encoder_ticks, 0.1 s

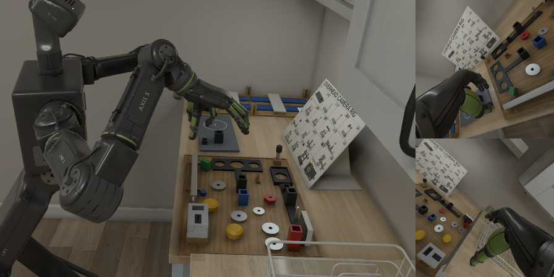R joints 104 80 -55 120 83 -97 42, 397 -362 1255, 17 -2 -98, 98 -10 18, 96, tips 15 -12 123, 21 106 124, 4 106 125, -13 107 122, -28 104 102. L joints 90 26 -79 113 55 -100 67, 477 61 1074, 3 22 -98, -99 16 0, 34, tips 15 -22 124, 24 -71 125, 6 -72 125, -10 -40 66, -21 -39 59. Torso joints 453. Base. Camera 126 -1154 1667, 27 85 -46, 96 -27 5
3228,2953,1421,3415,2991,943,2527,96,15,-12,123,21,106,124,4,106,125,-13,107,122,-28,104,102,3077,2341,1146,3330,2677,907,2806,34,15,-22,124,24,-71,125,6,-72,125,-10,-40,66,-21,-39,59,453,0,0,2048

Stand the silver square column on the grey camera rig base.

3224,3019,1436,3433,3025,954,2493,96,15,-12,123,21,106,124,4,106,125,-13,107,122,-28,104,102,3047,2268,1096,3324,2624,895,2838,33,15,-21,124,24,-72,125,7,-72,125,-10,-40,67,-21,-39,60,453,0,0,2048
